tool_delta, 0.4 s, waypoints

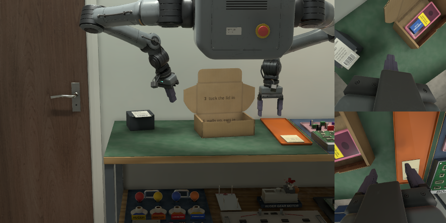R 461 502 2095, 0 100 1, 99 0 11, 79. L 24 437 2104, 29 91 31, 72 0 -69, 0. Base. Camera 610, 0 23 97, 100 0 0

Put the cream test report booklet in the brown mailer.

R438569525500499504510 L500500500500500500501 B500500500
